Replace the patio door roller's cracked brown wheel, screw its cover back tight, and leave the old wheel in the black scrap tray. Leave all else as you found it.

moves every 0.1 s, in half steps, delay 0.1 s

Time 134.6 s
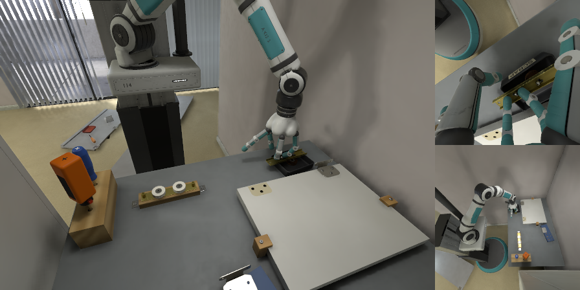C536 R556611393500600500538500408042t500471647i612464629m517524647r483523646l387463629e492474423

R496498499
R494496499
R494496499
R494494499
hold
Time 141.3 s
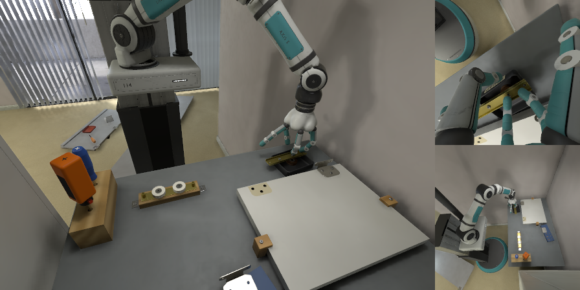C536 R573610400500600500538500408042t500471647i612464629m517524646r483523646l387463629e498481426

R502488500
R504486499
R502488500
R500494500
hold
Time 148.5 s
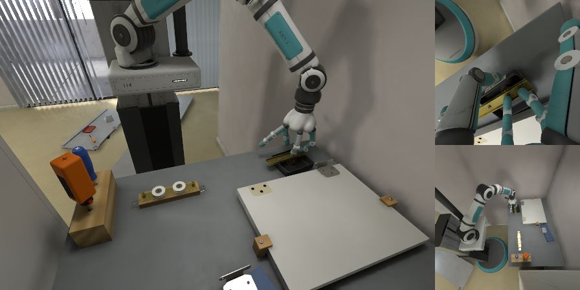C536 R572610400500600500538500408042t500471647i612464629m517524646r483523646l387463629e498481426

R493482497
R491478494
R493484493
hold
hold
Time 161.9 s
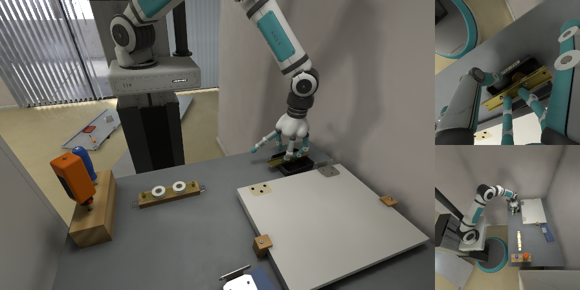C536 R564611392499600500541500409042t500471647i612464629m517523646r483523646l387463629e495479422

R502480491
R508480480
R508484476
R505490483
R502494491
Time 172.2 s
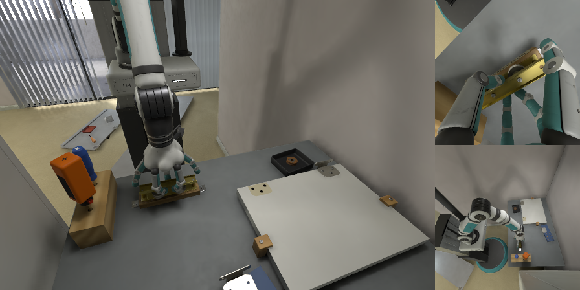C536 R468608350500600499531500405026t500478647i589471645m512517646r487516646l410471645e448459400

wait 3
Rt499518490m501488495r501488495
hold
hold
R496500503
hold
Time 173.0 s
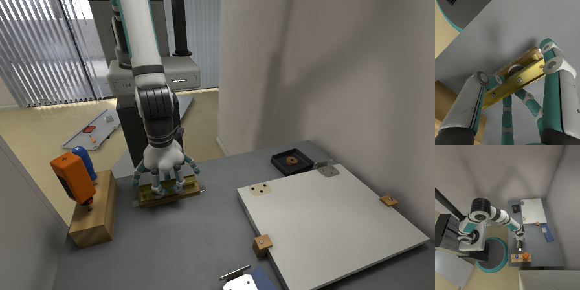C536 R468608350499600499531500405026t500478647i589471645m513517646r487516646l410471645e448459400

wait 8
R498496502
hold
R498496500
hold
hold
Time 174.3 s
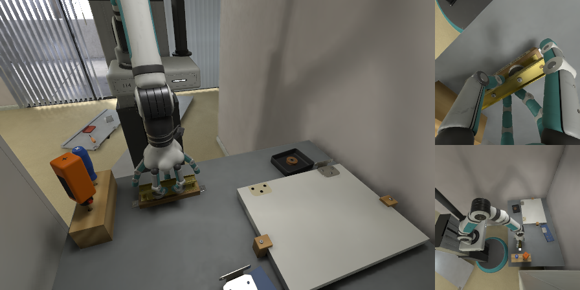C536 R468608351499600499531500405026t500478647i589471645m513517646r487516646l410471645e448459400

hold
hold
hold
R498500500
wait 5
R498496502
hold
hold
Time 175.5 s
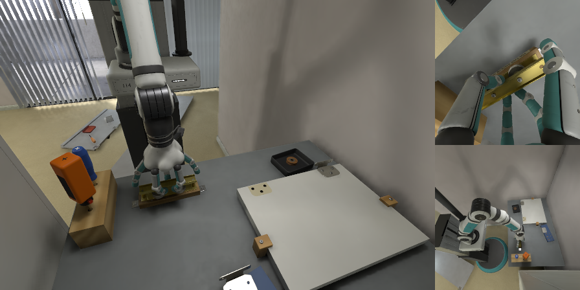C536 R468608350499600499531500405026t500478647i589471645m513517646r487516646l410471645e448459400

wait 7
Rt499518490m501489496r500488495
hold
hold
hold
R496500501
hold
hold
R498498502
hold
hold
hold
hold
hold
hold
R498496500t499519489
hold
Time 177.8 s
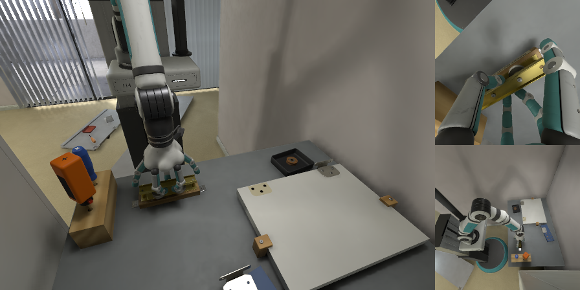C536 R468608351499600499531500405026t500478647i589471645m513517646r487517646l410471645e448459400

hold
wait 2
R498500500
hold
hold
R496498503
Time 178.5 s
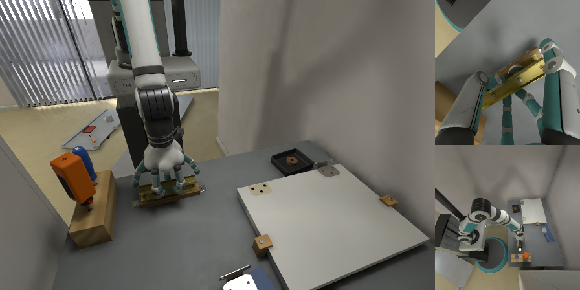C536 R468608350499600500531500405027t500479646i589471645m513517647r487517646l410471645e448459400

hold
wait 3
R498496500
hold
hold
hold
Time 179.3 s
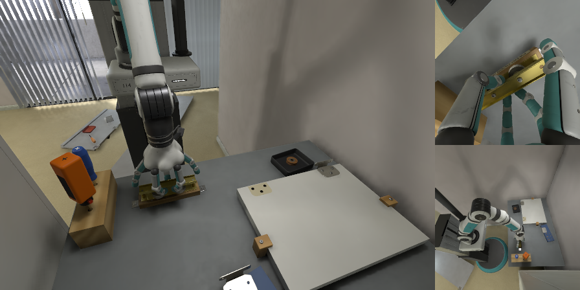C536 R468608350499600499531500405027t500479646i589471645m513517647r487517646l410471645e448459400

hold
hold
R498498502
R498500502
R498500502500502500500
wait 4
R496496501
hold
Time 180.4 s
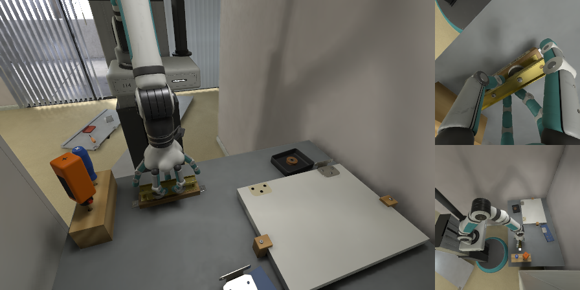C536 R468609351499600500530500405027t500479646i589471645m513517647r487517646l410471645e448459400

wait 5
R498500500
R498506500e500508500
R498508502e500512500
R496504503e498508500
hold
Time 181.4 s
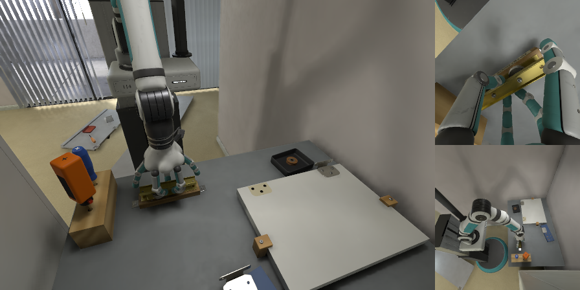C536 R468610351499600500530500405027t500479646i589471645m513517647r487517646l410471645e448460400

R498498500
hold
hold
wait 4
R498500502
hold
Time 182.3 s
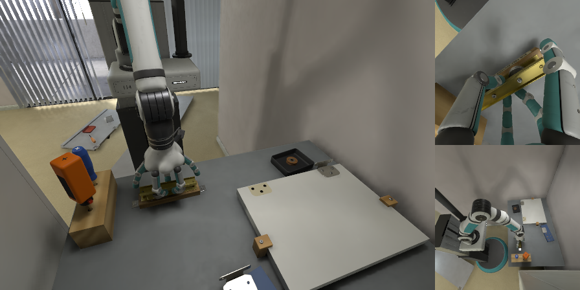C536 R468610351499600500530500405027t500479646i589471645m513517647r487517646l410471645e448460400

R498500500t499518490m500489496r502488495
hold
hold
hold
hold
hold
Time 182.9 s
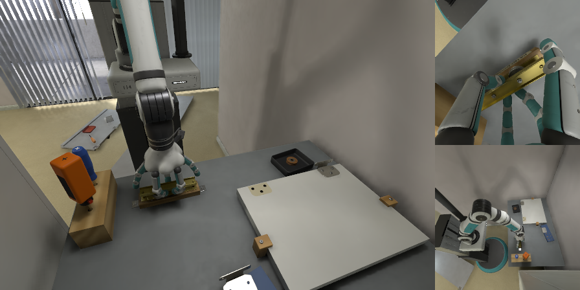C536 R468610350499600500530500405027t500479646i589471645m513517647r488517646l410471645e448461400

R496500503
R496504503
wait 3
Rt499516491m500490496r502488495l501500500
Rt499506498i499501500m504500501r495496500
Rt499484505i498501501m516517506r483518507l502500501
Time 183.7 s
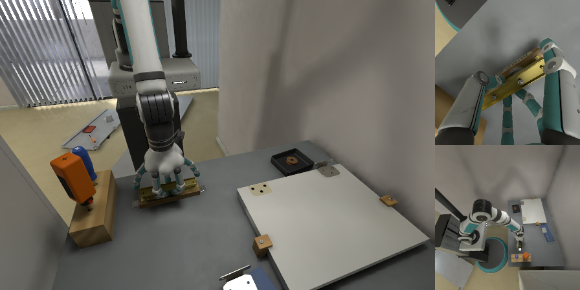C536 R468611351499600500530500405027t500479646i589471645m513517647r488517646l411472645e449461399

Rt500451506i498501501m527535505r474533506l502500501
Rt500438501i498501501m531546500r468548500l503501501
Rt500451495m525539495
Rt500475494m517526493r483527493
Rt500489496i499500500
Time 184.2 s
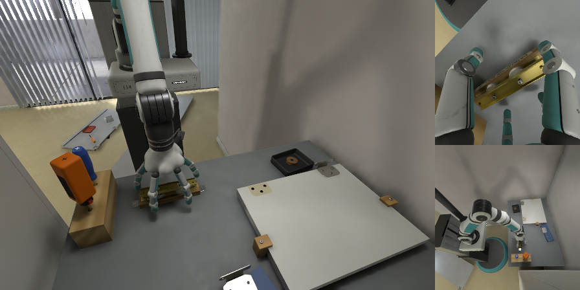C536 R468611351499600500530500405145t500417649i587472646m547564650r454563650l414472646e449461399

Rm504506498r495507497
Rt500496499
Rt500499500
R498496500t500507500i497501500m497497500r502497500l504501500
R498488500t500512500i494502500m495494500r504494500l507502500
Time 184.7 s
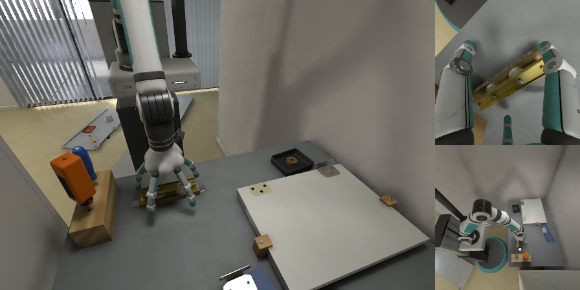C536 R468611351499600500530500405158t500409647i585472646m553573647r447573647l415472646e449461399

R496474501t500512500i491503500m494492500r505492500l510503500
R494460501500502498500t500509500i490503500m494492500r506492500l510503500
R491446498500504498500t500506500i490503500m494492500r506492500l510503500
R489434496500508500500t500505500i490503500m494491500r506492500l510503500
R484422493500512500500t500505500i489504500m494491500r506491500l510504500
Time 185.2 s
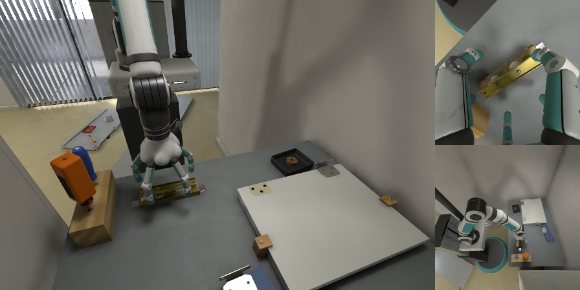C536 R467601350500600499528499404134t500425647i572477647m544561647r456561647l429477647e446456405

R480412490502514500500t500505500i489504500m494491500r506491500l511504500
R475406489502516500500t500506500i489504500m494491500r507491500l511504500
R475404487500518500500t500507500i489503500m493491500r507491500l511503500
R470404483500520500500t500508500i489503500m493491500r507491500l511503500
R464406481500520500500t500509500i489504500m493491500r507491500l511504500
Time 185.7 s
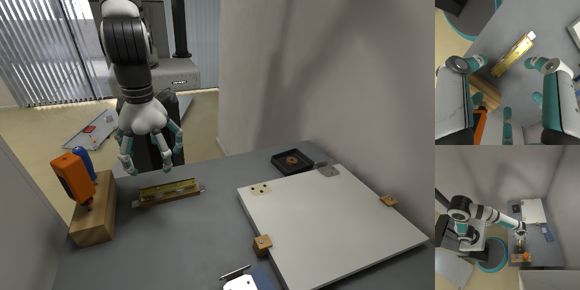C536 R462577347500600499514499401106t500434647i555482647m535547647r466547647l445482647e438448419

R454416474500520500500t500509500i489504500m493491500r507491500l511504500
R439434467500520500500t500509500i489504500m493491500r507490500l511504500
R427454459500520500500t500509500i495502500m497495500r503495500l505501500
R420472455502520500500t500510500i495502500m497495500r503495500l505501500
R422486454500518502500t500510500
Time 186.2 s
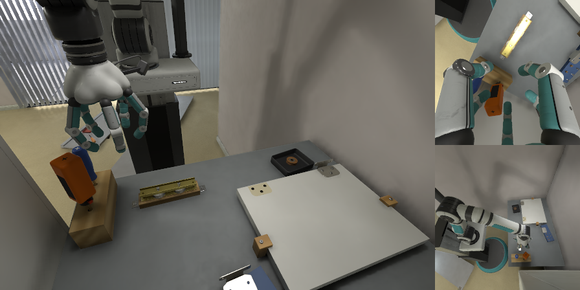C536 R446559338501600500494500400078t500448647i542487647m526536647r474536647l459487647e432445425

R427494459500516502500t500503499i495501499m497495499r503496499l504502499
R434498466500514500500t500513496i480506493m487483493r512483493l519506493
R446500472500510500500t500503500i499500500m499500500r501500500l500500501
R459500477498508500500t500505499i495502499m497496499r503496499l505501499
R473498485t500498502i510497503m506508503r494508503l491497503
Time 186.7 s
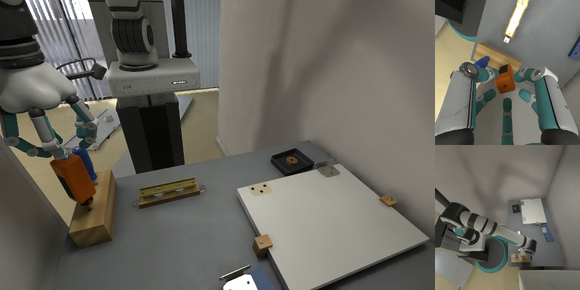C536 R429558328501600501482501402055t500460645i531490645m519527645r481527645l468490645e428447418

R484498493500504502500l494498501
R494498499500502502500
hold
R498498502
hold
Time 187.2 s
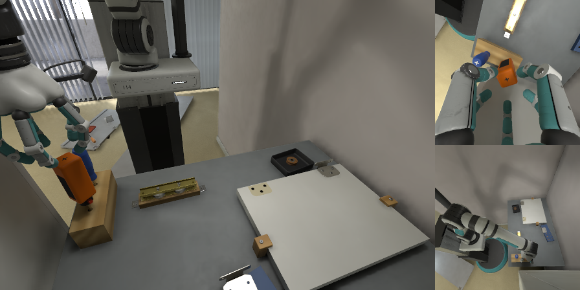C536 R426558326500600500479500402065t500459647i539488646m524533647r476533647l462487646e427448416

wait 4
R500498502
hold
hold
hold
R498502502500506500500
R498506502500512500500
R498512502500524498500
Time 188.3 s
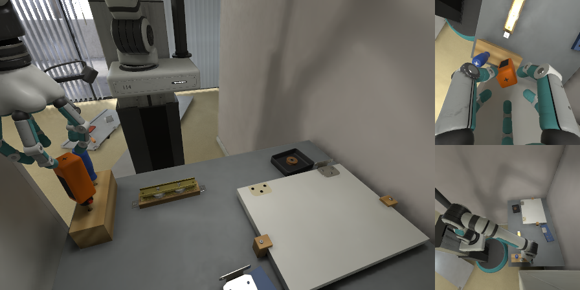C536 R426558326500600500476500403065t500459647i539487646m524533647r476533647l461487646e427448416

R500522502500534498500
R499546504500530500500
R499570504500520500500t500502500i499500500m499498500r501499500l501501500
R498578502500510500500t500506500i495501500m497495500r503496500l504502500
R498570502t500509500i492503500m495493500r505493500l508503500
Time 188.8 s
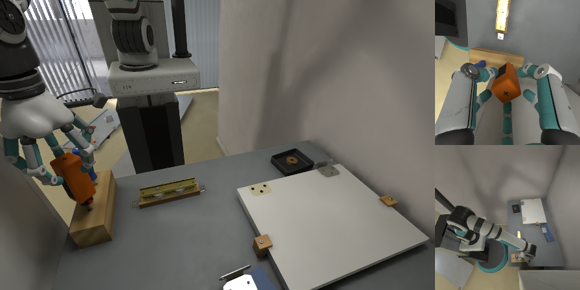C536 R426571326501600501455501411064t500460647i539488646m523532647r476532647l462488646e427450411

R498550502t500510500i490503500m494491500r507491500l510503500
R498528502498500500500t500511500i489504500m493491500r507490500l511503500
R498512502t500505500i490503500m496496500r503496500l510503500
Rt500500499i495502500m500500499r500500499l505501500
Rt500509496i491503496m493490495r506490495l509503496
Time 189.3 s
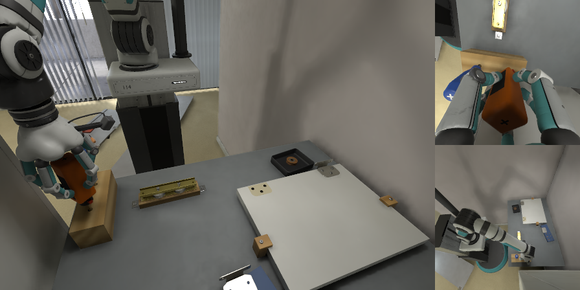C536 R426580326500600500454500411044t500470648i527492647m517525648r482525648l473491647e427453406

Rt500522489i474507484m483474483r518475484l526508485
Rt500533481i461512470m475463470r525464470l539513470
Rt500536477i457513465m474461464r526462465l542514465
Ri458512466m475462466r525463467l542513466
R499492504m476462466r524463467
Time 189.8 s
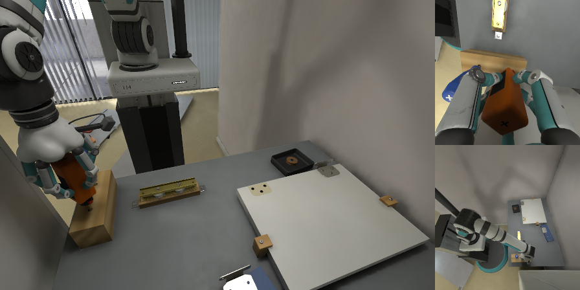C536 R426581326500600500454500411039t500472646i525493646m514523646r486523646l474492646e427454405

R498480502
R498458500t500535477m477462466r523463467
R500436502
R501420504
R503414506500498500500
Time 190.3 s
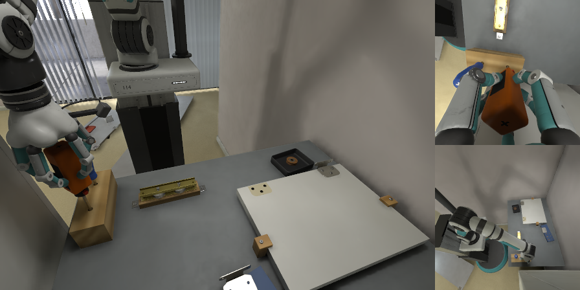C536 R427571326500600500454500411039t500472646i525493646m514523646r486523646l474492646e427451410

R522436528500484500500
R546466556500466500500
R567492581500452500500i458511466r522462468l542512467
R575504591500446500500
R577510593502444500500m478461467
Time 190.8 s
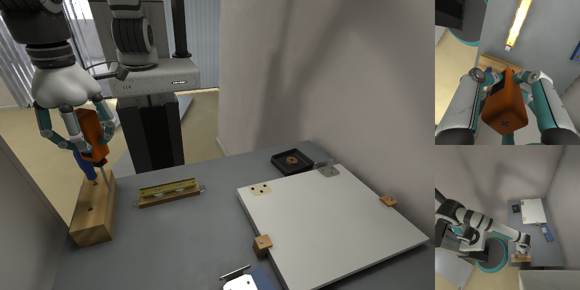C536 R438561340500600499480499402038t500472646i525493646m514523646r486523646l474492646e429445424

R577512593502442500500
R577514593500442500500
R578512595500444498500
R578510595502444498500
R575510593502442500500
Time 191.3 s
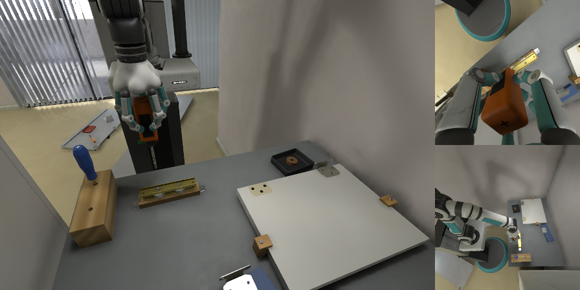C536 R460565365500600499534499406038t500472646i525493646m514522646r486523646l474492646e431441440

R577512593502442500500i458511465m479461467r521462468l542512466
R577512593502444498500
R577512593502444498500
R577512593502444500500
R575518589502442500500r520462469
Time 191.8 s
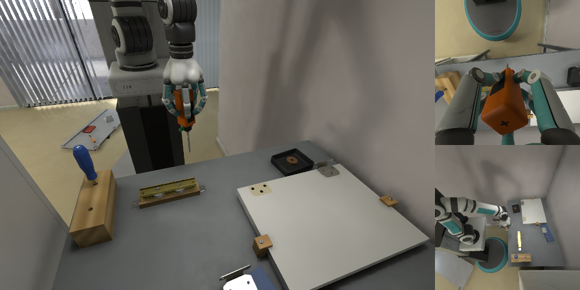C536 R481569390500600499577500437038t500472646i525492646m514522646r486523646l474492646e430440449

R569526584502442498500
R551544561502444498500
R529564535502448498500m480461468
R513580514502454500500
R505584503500458500500
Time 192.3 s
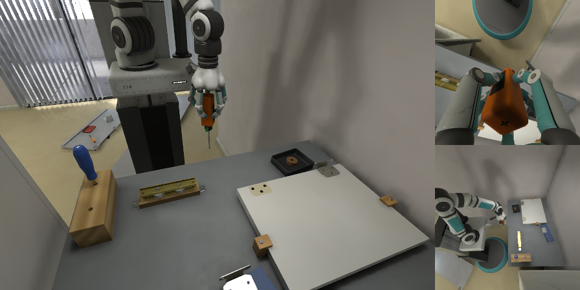C536 R495581407500600500599500483038t500472646i525492646m515522646r486523646l474492646e438441445

R500586500500460498500
R498584500500460498500i457512465r519462470
R496578499500462500500
R498568500500466500500
R498548500500476498500
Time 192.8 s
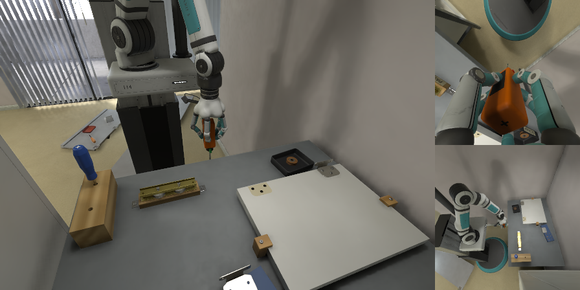C536 R496605407500600500598500521038t500472646i525492646m515522646r486522646l474492646e458449431

R498528500500486498500i457511464m481461468r518462470l542513465
R496510501500494500500
R496502501500498500500
hold
hold
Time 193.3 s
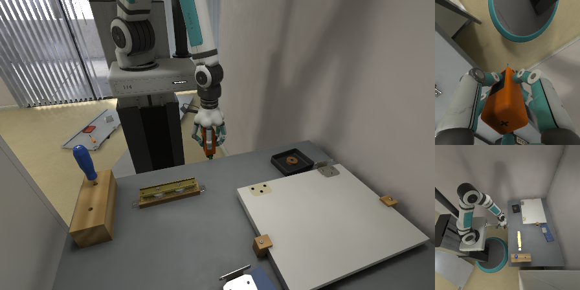C536 R496611406500600500595500530038t500472646i525492646m515522646r486522646l474492646e465453427

R501496496m482461469
R504496487
R503496483
R503496483r517461471
R501496485
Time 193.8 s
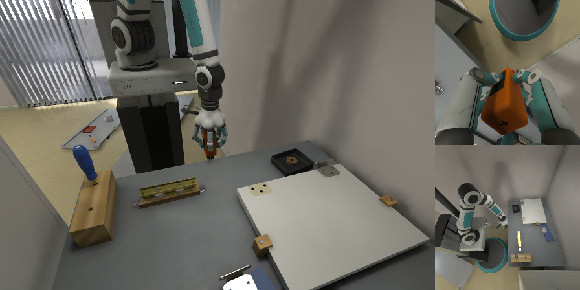C536 R497611404500600500595500530039t500472646i525492646m515522646r486522646l474492646e465454425

R502496489
R502496491
hold
R495496507
R493496516m483461470r516461471l543512464
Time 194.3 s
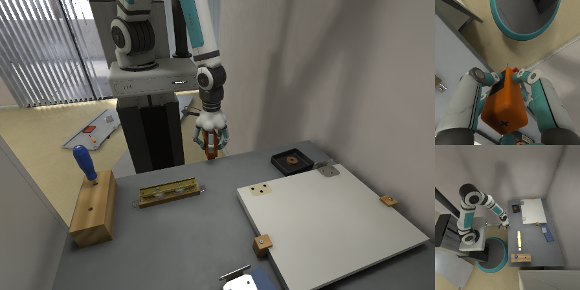C536 R498611401500600500595500530039t500472646i525492646m515522646r485522646l474492646e466454424

R492488514500504500500
R495476505500512500500
R498454500500524500500
R498436500500534500500
R498422500500540500500
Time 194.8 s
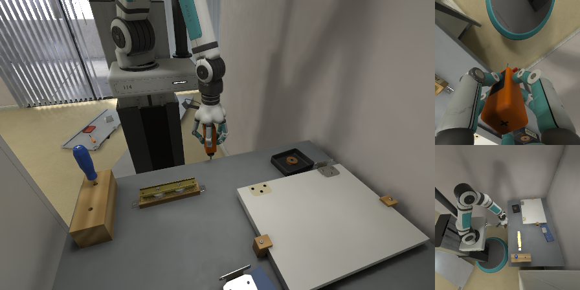C536 R497604403500600500598500518039t500471646i525492646m515522646r485522646l474492646e461451428

R496414501502546500500
R498410500502548500500
R498410500502548500500
R498410498502548502500i457512463m484461471r515462472l543513464
R495414493502550502500
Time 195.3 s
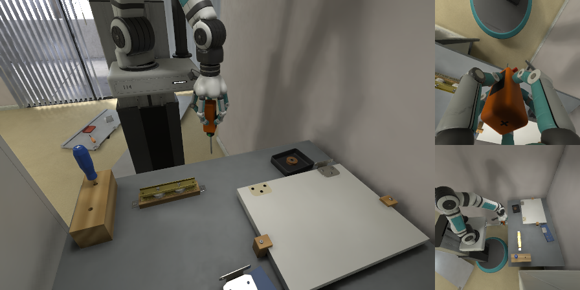C536 R497581403501600501597500474039t500471646i525492646m515522646r485522646l474492646e443442441

R486426472500556500500
R475442444500564500500
R461464416502566502500
R455484397502566502500
R452492389502566502500
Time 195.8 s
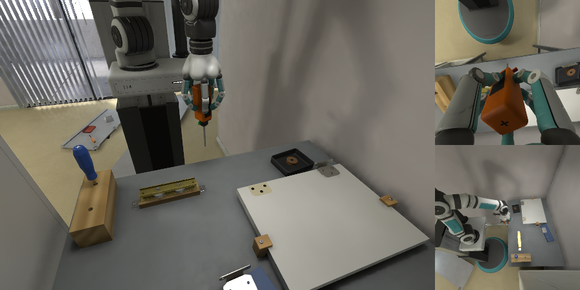C536 R490566389501600502567501426039t500471646i525492646m515522646r485522646l474492646e433441446

R450492390500566502500
R451492393501564504500
R454494399500560502500
R461494416500552502500t500536476i456511462m485461471r514461473
R471496434498540502500
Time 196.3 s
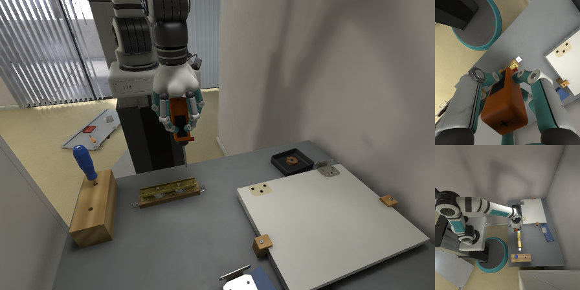C536 R478565360501600504514504401039t500471646i525492646m515522646r485522646l474492646e438443433

R482502459498524502500
R488508480498512500500
hold
hold
R498496500500500500500m486461472l543513463
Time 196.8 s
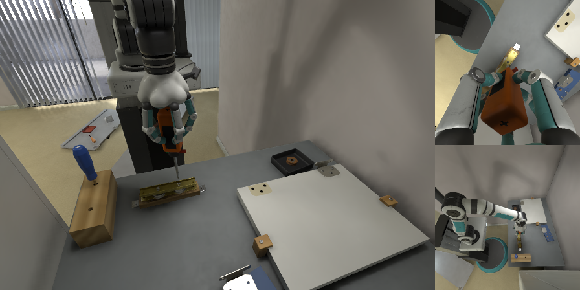C536 R475566352501600504497504400039t500471646i525492646m515522646r485522646l474492646e439445426

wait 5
Rr513461473
hold
R496496503
hold
R496496501m487461473r513461474l544512463
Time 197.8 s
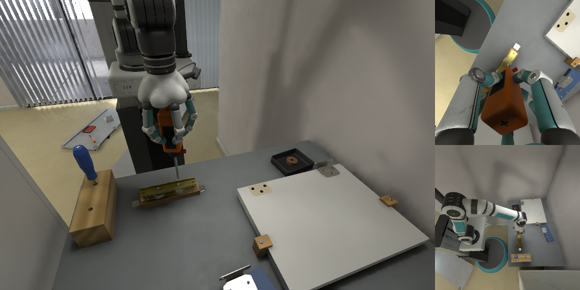C536 R475566352501600504497504400039t500471646i525492646m515522646r485522646l474492646e439445426

hold
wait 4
R498504502
R498512502
R498516500
R496516501
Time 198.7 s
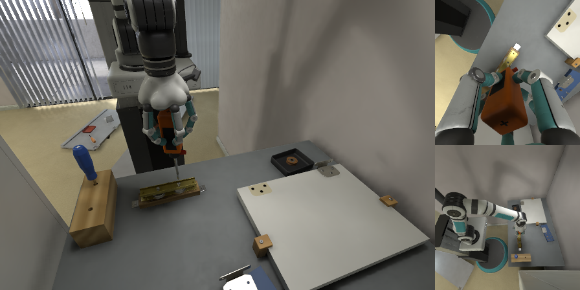C536 R475568352501600504497504400039t500471646i525492646m515522646r485522646l474492646e440445425

R496514503i456511461m488461473r512462474
R498510502
R498510500
R496512503
R496512503i456511463
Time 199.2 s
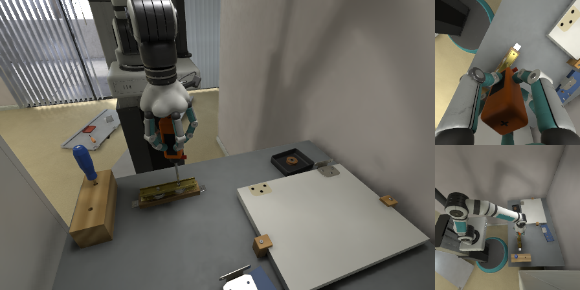C536 R475571352501600503497503400039t500471646i525492646m516522646r485522646l474492646e440446423

hold
hold
hold
Rm488461474r511462475l544512462
hold
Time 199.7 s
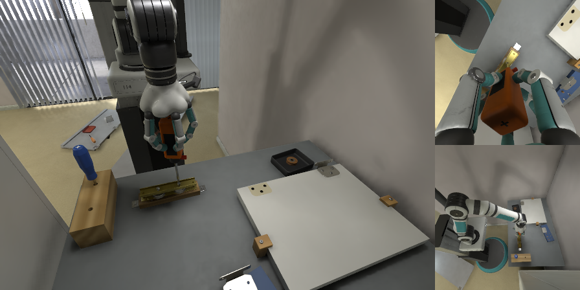C536 R475571352501600503497503400039t500471646i525492646m516522646r485522646l474492645e441446423

hold
R496512503
hold
Rt500536477i458513466m474463465r526464465l541513467
hold
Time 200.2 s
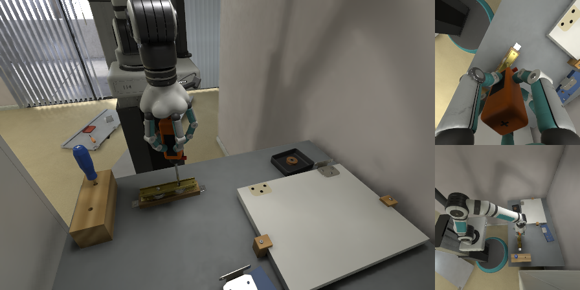C536 R475572352501600503497503400039t500471646i525492646m516522646r485522646l475492645e441446423

hold
R496512503r524463466
hold
hold
hold
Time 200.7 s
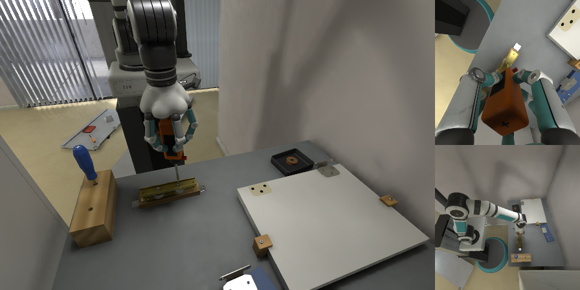C536 R475572352501600504497504400038t500472646i525493646m514523646r486523646l474493645e441446423

Rm476462465r523462466l542512467
hold
R498512502
hold
hold
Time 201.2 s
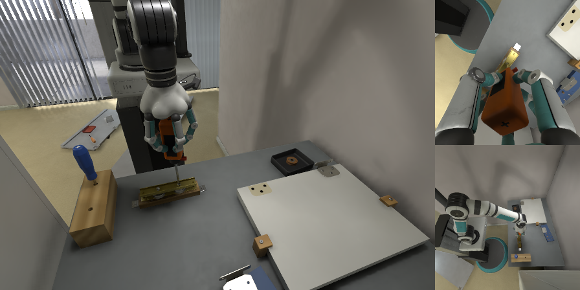C536 R475572352501600504497504400038t500472646i525493646m514522646r486523646l474492645e441447422

R496512503
hold
hold
hold
R496512503m477461465r522461466
